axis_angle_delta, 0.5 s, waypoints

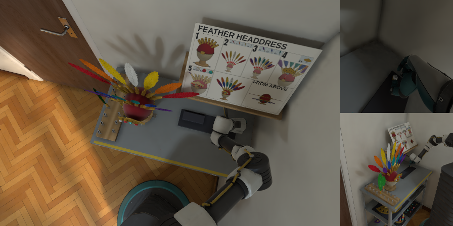R -7 -735 41, 11 -19 -98, -82 -58 2, 17, tips 17 25 107, 17 69 107, 6 44 74, -10 40 66, -22 39 59. Base. Camera 115 -297 1171, 16 -23 -96, -80 -60 1

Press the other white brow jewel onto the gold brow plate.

position: -0.9 -0.4 -1.4; rotation: -0.43 0.59 -0.68 0.5; gripper: 1.7; thumb: 0.0 -0.1 0.0; index: 0.0 0.1 0.1; middle: 0.0 0.0 0.0; ring: 0.0 0.0 0.0; little: 0.0 0.0 0.0
base: 0.0 0.0 0.0
